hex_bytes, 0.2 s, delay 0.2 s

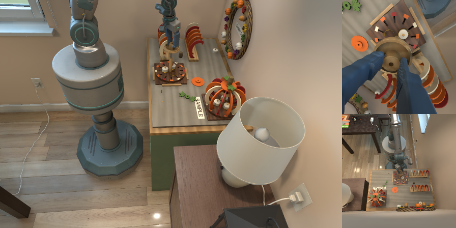R 40 702 1085, 10 99 12, -68 -2 73, 30. Base. Camera 1755, 5 77 63, 100 -6 0

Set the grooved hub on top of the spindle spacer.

7FF805820800800800FFF800800800
